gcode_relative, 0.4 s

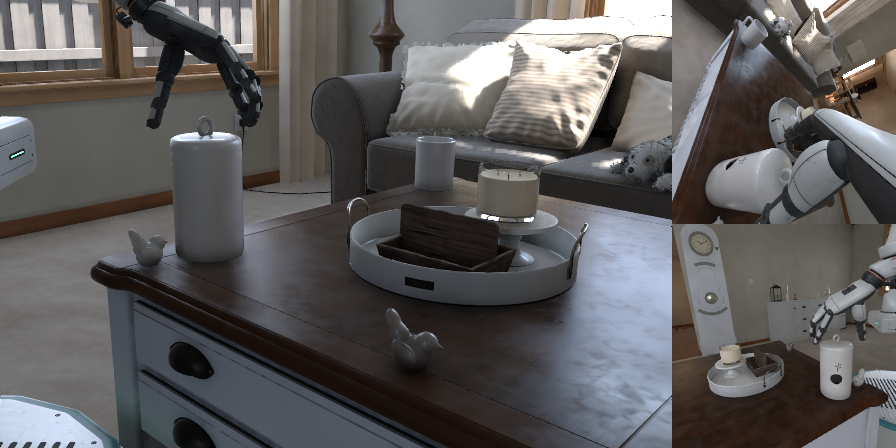R 378 425 237, 9 -33 -94, 97 26 0, 136, tips 21 -16 175, 30 149 177, 6 149 178, -18 150 173, -40 147 146. Camera 575 -823 407, 3 96 -28, 100 -2 1

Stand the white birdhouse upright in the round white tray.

G91 G1 X3.5 Y-17.3 Z-43.8
